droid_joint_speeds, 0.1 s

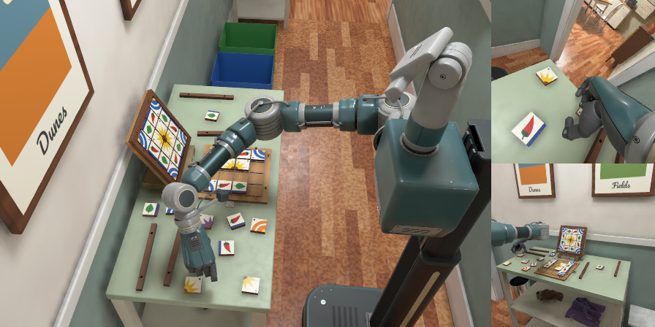R joints 78 10 -92 66 116 -70 -61, 508 123 45, -13 -9 -99, -37 93 -3, 31, tips 16 15 108, 16 79 108, 6 43 74, -10 40 66, -21 39 59. Torso joints 707. Base. Camera 357 698 1105, 7 -67 -74, -100 -9 0

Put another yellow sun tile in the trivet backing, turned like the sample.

[-0.12, -0.26, 0.09, -0.46, -0.08, 0.36, 0.25, 0.68, 0.000, 0.000, 0.000, 0.000, 0.000, 0.000, 0.000, 0.000, 0.000, 0.000, 0.000, 0.000, 0.000, 0.000, 0.000, 0.001, 0.000, 0.000, 0.00]
